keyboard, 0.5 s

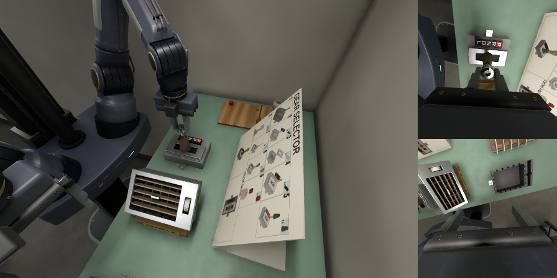R -243 308 79, 0 100 0, -45 0 -89, 110. L -97 425 428, 0 100 0, 96 0 -29, 29. Base. Camera 592, -2 75 66, 100 2 0

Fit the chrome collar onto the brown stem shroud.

L> d1 f9 w2 x29
